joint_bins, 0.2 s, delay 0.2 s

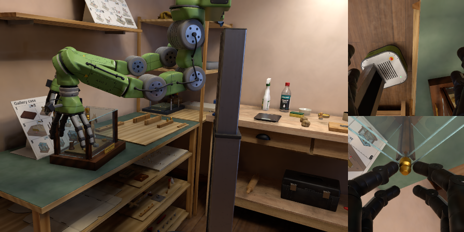R joints -32 55 7 41 149 102 54, 667 171 1065, 27 17 -95, -59 81 -2, 17, tips 19 -17 146, 18 17 146, -18 17 147, -18 -17 146. L joints 35 -9 76 46 119 148 -119, 440 450 1045, 0 0 -100, 92 -39 0, 126, tips 18 74 147, 18 -74 147, -18 -74 147, -18 74 147. Torso joints 828. Base. Camera 0 1332 1356, 10 -97 -23, -99 -11 4

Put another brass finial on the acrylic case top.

131 111 143 144 118 149 118 46 128 127 128 128 129 128 128 129 128 128 127 128 128 128 128 128 128 128 128 255 128 128 128 128 128 128 128 128 128 128 128 128 128 128 128 128
